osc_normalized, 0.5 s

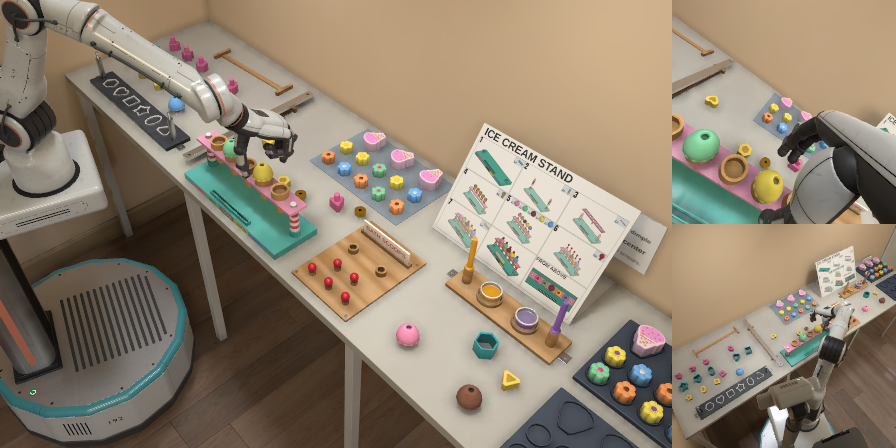R 565 -305 183, -2 2 -100, 96 27 -1, 84, tips 21 13 177, 34 119 178, 10 119 178, -14 58 93, -31 55 84. Base. Camera 189 -1514 1204, 30 64 -70, 90 -43 0

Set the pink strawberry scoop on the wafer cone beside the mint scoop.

[-0.002, 0.000, 0.051, 0.000, 0.000, 0.000, -0.24, 0.000, 0.000, 0.000, 0.000, 0.000, 0.000, 0.000, 0.000, 0.000, 0.000, 0.000, 0.006, 0.000, 0.000, 0.000, 0.000, 0.000, 0.000]
